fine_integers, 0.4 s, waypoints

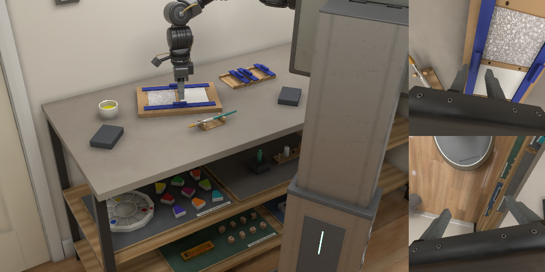R 313 42 945, 0 0 -100, 0 100 0, 110. L 186 634 871, 0 0 -100, 81 58 0, 35. Base. Camera -1079 -151 1661, 73 40 -55, 48 -88 0
31331,4220,94540,-16,31408,-10,11000,18637,63364,87082,-14358,-27906,7,3455,0,0,0

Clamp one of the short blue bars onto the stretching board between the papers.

31378,4178,94518,-17,31405,6,11000,25478,61619,89274,-17696,-25937,-25,3477,-1,0,1
